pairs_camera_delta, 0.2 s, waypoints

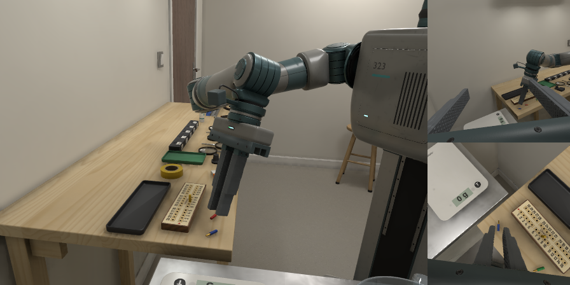R 10 123 552, -27 96 6, -55 -21 81, 17. L 247 -22 252, -88 -11 47, 48 -25 84, 128. Camera 348, 3 -95 -32

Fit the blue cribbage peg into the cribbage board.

R: position x=+0 y=+11 z=-1 rotation rx=+4.8 ry=-4.8 rz=-1.0 | L: position x=+0 y=+0 z=+0 rotation rx=-0.1 ry=+0.0 rz=+0.0
